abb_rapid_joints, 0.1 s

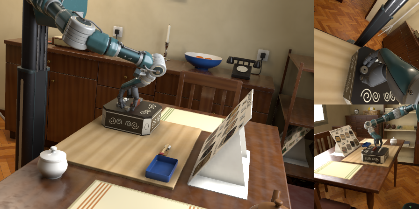R joints 69 24 -91 66 104 -97 -129, 488 -87 878, 1 -1 -100, -99 14 -1, 32, tips 15 23 124, 24 70 126, 6 71 125, -10 40 61, -22 40 56. Torso joints 786. Base. Camera 1133 -1366 1321, -36 89 -28, 90 41 13
MoveAbsJ [68.7,23.9,-90.9,66.3,103.7,-97.0,-129.3], vmax, fine, tool0;
g_MoveTo 32.2;
Set_thumb [15.5,23.5,124.4];
Set_index [23.6,70.4,125.6];
Set_middle [6.2,70.9,125.1];
Set_ring [-9.6,40.1,61.5];
Set_little [-21.6,39.9,56.4];
Set_torso [785.6];
Set_base [0.0,0.0,0.0];

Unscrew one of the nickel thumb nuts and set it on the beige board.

MoveAbsJ [65.7,32.2,-86.1,72.5,109.0,-83.6,-106.2], vmax, fine, tool0;
g_MoveTo 30.0;
Set_thumb [15.4,24.2,124.3];
Set_index [23.7,69.8,125.7];
Set_middle [6.3,69.1,124.8];
Set_ring [-9.6,40.1,63.5];
Set_little [-21.6,39.9,58.4];
Set_base [-0.1,-0.1,0.0];
